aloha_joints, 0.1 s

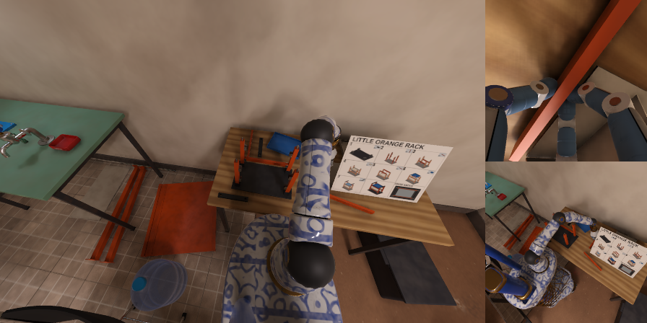R joints 5 67 -32 72 23 43 60, 583 -284 782, -2 -24 -97, -7 -97 24, 4, tips 0 -17 146, 4 4 145, -6 4 144. Torso joints 541. Base. Camera 13 156 1556, 58 4 -81, 7 -100 0
[0.086, 1.169, -0.560, 1.255, 0.401, 0.758, 1.047, 0.03, 0.000, -0.017, 0.146, 0.004, 0.004, 0.145, -0.006, 0.004, 0.144, 0.541, 0.000, 0.000, 0.000]

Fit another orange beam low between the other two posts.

[0.057, 1.102, -0.578, 1.290, 0.386, 0.793, 1.052, 0.20, 0.000, 0.011, 0.128, -0.026, -0.015, 0.115, 0.024, -0.013, 0.116, 0.541, 0.000, 0.000, 0.000]
